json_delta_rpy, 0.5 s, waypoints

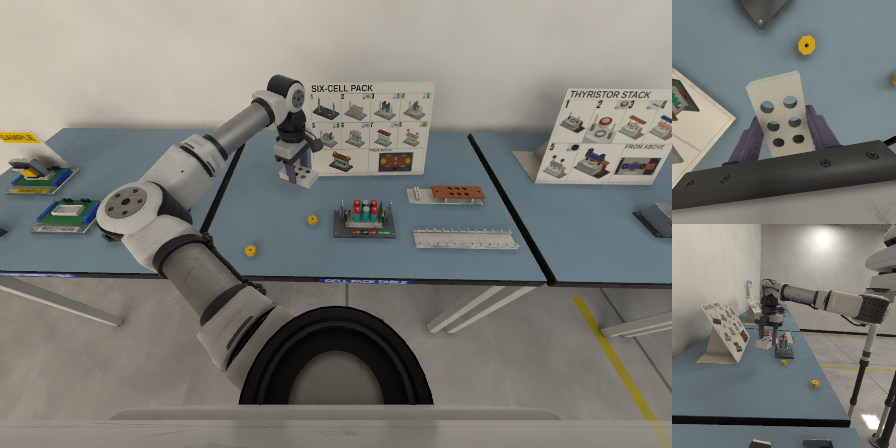R 776 112 952, 1 1 -100, -89 46 0, 53. Base. Head 0 53. Camera 244 0 1409, 60 0 -80, 0 -100 0

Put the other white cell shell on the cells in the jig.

{"arm": {"position": {"x": -74.2, "y": -172.5, "z": 27.5}, "rotation": {"roll": -0.4, "pitch": 0.1, "yaw": 18.8}, "grip": 0.39}, "base": {"forward": 0.1, "left": 0.0, "turn_left": 0.0}, "head": {"pan": 0.0, "tilt": -0.1}}
